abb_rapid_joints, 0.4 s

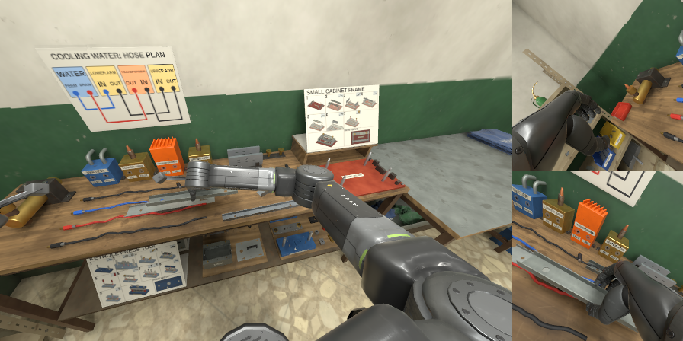R joints 72 16 -79 85 33 -73 84, 582 19 97, 10 21 -97, 99 -14 7, 35, tips 16 23 124, 20 72 125, 4 72 125, -13 71 122, -27 70 109. L joints 73 69 -70 113 17 -99 77, 501 479 242, 22 48 -85, -62 -60 -50, 45, tips 15 -17 124, 21 -76 126, 4 -77 125, -12 -77 122, -28 -79 109. Torso joints 336. Base. Head -22 39. Camera 79 -30 588, 71 -30 -64, -38 -93 1
T_ROB_R: MoveAbsJ [71.8,15.8,-79.2,84.9,33.3,-72.6,83.8], vmax, fine, tool0;
T_ROB_R: g_MoveTo 34.5;
T_ROB_R: Set_thumb [16.5,22.7,124.1];
T_ROB_R: Set_index [20.2,72.2,125.3];
T_ROB_R: Set_middle [3.8,72.1,124.8];
T_ROB_R: Set_ring [-13.0,71.2,121.6];
T_ROB_R: Set_little [-27.0,70.5,108.7];
T_ROB_L: MoveAbsJ [73.1,68.6,-70.1,113.1,16.7,-98.7,77.0], vmax, fine, tool0;
T_ROB_L: g_MoveTo 44.9;
T_ROB_L: Set_thumb [14.7,-16.7,124.4];
T_ROB_L: Set_index [20.9,-76.5,125.7];
T_ROB_L: Set_middle [4.1,-76.7,125.1];
T_ROB_L: Set_ring [-12.4,-77.3,121.7];
T_ROB_L: Set_little [-27.5,-79.2,109.4];
Set_torso [335.9];
Set_base [0.0,0.0,0.0];
Set_head [-22.3,39.2];

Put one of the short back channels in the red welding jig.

T_ROB_R: MoveAbsJ [73.3,31.9,-76.1,94.4,41.2,-69.0,75.2], vmax, fine, tool0;
T_ROB_R: g_MoveTo 19.9;
T_ROB_R: Set_thumb [15.4,48.7,116.1];
T_ROB_R: Set_index [20.2,57.9,121.9];
T_ROB_R: Set_middle [4.1,66.9,123.5];
T_ROB_R: Set_ring [-12.7,67.1,120.6];
T_ROB_R: Set_little [-28.0,69.5,108.7];
T_ROB_L: MoveAbsJ [73.0,68.6,-70.1,113.1,16.7,-98.5,77.0], vmax, fine, tool0;
T_ROB_L: g_MoveTo 45.4;
T_ROB_L: Set_thumb [14.6,-16.5,124.4];
T_ROB_L: Set_index [20.9,-76.9,126.2];
T_ROB_L: Set_middle [4.1,-76.8,125.4];
T_ROB_L: Set_ring [-12.5,-77.2,121.6];
T_ROB_L: Set_little [-27.6,-79.3,109.6];
